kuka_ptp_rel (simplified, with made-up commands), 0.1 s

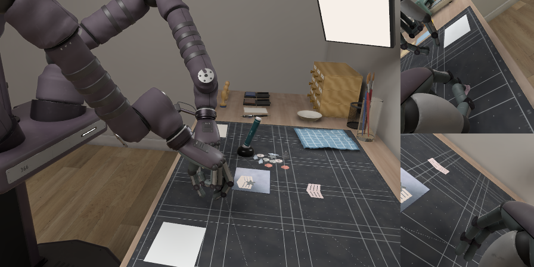R joints 3 45 12 119 -144 31 127, 621 -28 61, 8 3 -100, 98 17 8, 18, tips 15 26 139, 24 59 141, 6 59 140, -9 32 70, -22 32 63. L joints 24 40 21 110 8 22 -88, 532 175 13, 0 0 -100, -34 94 0, 0, tips 32 -81 94, 22 -121 138, 5 -32 67, -9 -30 61, -21 -28 58. Torso joints 507. Camera 828 -732 509, -29 88 -37, 95 32 2

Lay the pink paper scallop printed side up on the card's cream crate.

R: GRIP(18.7)
L: SET_little({little_x -0.8, little_y -2.4, little_z -1.4})
